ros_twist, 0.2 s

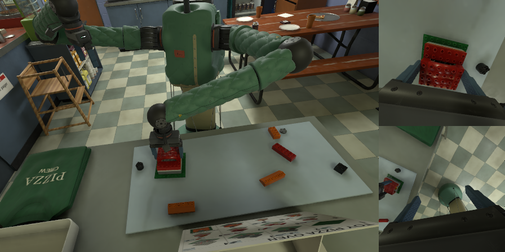R 577 -324 385, 0 0 -100, -52 -85 0, 110. L 785 39 77, 0 0 -100, 19 -98 0, 94. Base. Camera 1290 279 715, -72 -20 -66, -20 98 -8

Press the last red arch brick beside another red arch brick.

right_twist: {linear: {x: -0.002, y: 0.000, z: 0.001}, angular: {x: 0.00, y: 0.00, z: 0.00}}
right_gripper: {position: 0.110}
left_twist: {linear: {x: -0.002, y: 0.001, z: 0.002}, angular: {x: 0.00, y: 0.00, z: 0.00}}
left_gripper: {position: 0.105}
cmd_vel: {linear: {x: 0.000, y: 0.000}, angular: {z: 0.00}}
